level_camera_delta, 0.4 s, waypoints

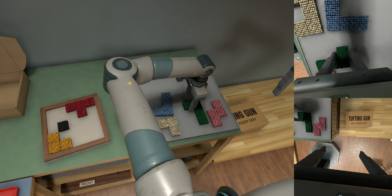R 567 545 448, 0 100 0, 99 0 13, 128. L 238 782 540, 0 100 0, -20 0 98, 56. Base. Camera 813, 3 81 59, 100 -4 0

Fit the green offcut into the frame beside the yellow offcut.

R500500500 L501500500500500500477 B500500500
